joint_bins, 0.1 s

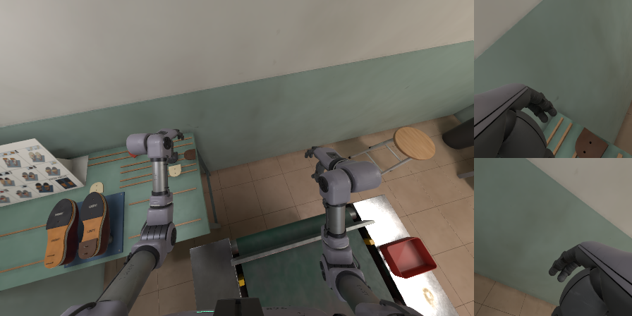R joints 1 16 134 13 -97 11, 432 -312 1058, 0 0 -100, 100 0 0, 71, tips 15 4 125, 24 89 125, 5 89 125, -11 40 66, -27 38 59. L joints 21 5 93 14 -79 -14, 588 272 973, -1 0 -100, -97 26 1, 76, tips 15 -1 124, 25 -92 125, 5 -93 125, -11 -40 66, -27 -38 59. Torso joints 563. Base. Camera 219 -3 1652, 40 -2 -92, -4 -100 0

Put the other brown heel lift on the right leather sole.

129 129 127 128 128 128 187 128 128 128 128 128 128 128 128 128 128 128 128 128 128 128 129 128 127 128 128 128 203 128 128 128 128 128 128 128 128 128 128 128 128 128 128 128 128 134 124 124
